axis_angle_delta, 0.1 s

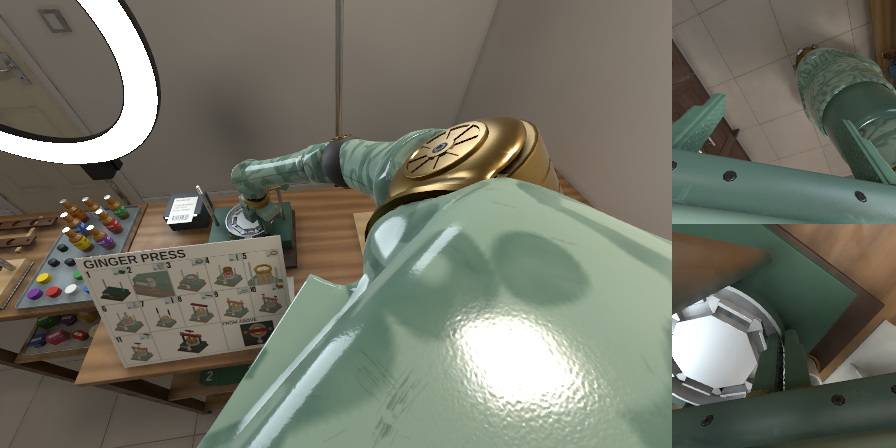R 480 -434 914, 3 -1 -100, -98 18 -3, 4. L 155 336 940, 0 -1 -100, 0 -100 1, 110. Base. Head -63 51. Camera 55 -68 1568, 29 -56 -77, -89 -46 0

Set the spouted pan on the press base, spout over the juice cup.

right position: 0.0 0.1 0.1; rotation: -0.16 -0.99 0.01 0.4; gripper: 0.0
left position: -0.1 0.0 0.0
base: 0.0 0.0 0.0
